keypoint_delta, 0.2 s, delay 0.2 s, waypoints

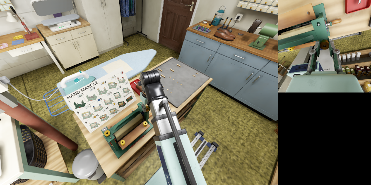R 46 563 355, 0 100 0, 88 0 47, 27. Base. Head 50 50. Camera 778, 0 77 64, 100 0 0

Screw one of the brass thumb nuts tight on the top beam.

R499500501512499523489499476 B500500500 E498499
